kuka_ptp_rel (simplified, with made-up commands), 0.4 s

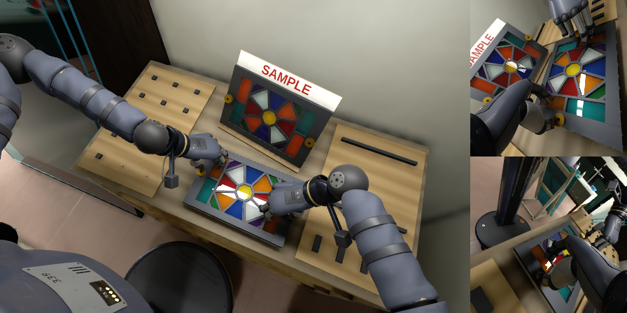R joints 83 53 -97 96 123 -75 -89, 443 -203 45, -1 0 -100, -56 83 0, 34, tips 21 21 125, 23 70 125, 6 70 125, -10 40 66, -22 39 60. L joints 94 35 -112 121 48 -49 63, 457 31 45, 0 1 -100, -75 66 0, 33, tips 8 -22 124, 24 -70 125, 6 -70 126, -10 -40 66, -21 -39 60. Torso joints 672. Base. Camera 270 -194 708, 34 25 -91, 54 -84 -3

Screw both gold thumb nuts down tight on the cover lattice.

R: PTP_REL {A1 0.68, A2 -5.63, A3 -0.45, A4 -5.55, A5 0.42, A6 -7.86, A7 -10.61}
R: GRIP(21.4)
R: SET_thumb({thumb_x -2.1, thumb_y 3.4, thumb_z -1.0})
L: PTP_REL {A1 -2.61, A2 -3.70, A3 2.57, A4 2.27, A5 -5.23, A6 -13.54, A7 16.46}
L: GRIP(22.0)
L: SET_thumb({thumb_x 4.8, thumb_y -1.5, thumb_z -0.2})
SET_torso({t1 -0.9})
SET_base({forward 0.0, left 0.0, turn_left -0.06})
